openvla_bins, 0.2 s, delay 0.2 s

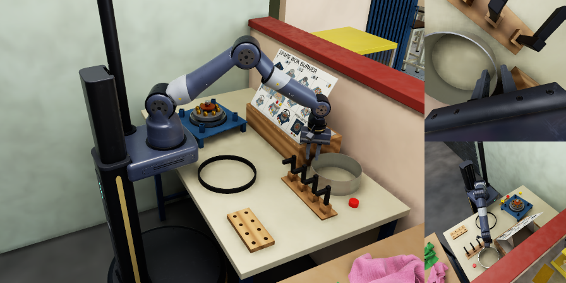R 396 59 1514, 1 85 53, -98 -10 19, 24. Base. Camera 965, -2 -85 -53

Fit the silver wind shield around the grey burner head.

128 141 137 128 128 128 55 128 128 128
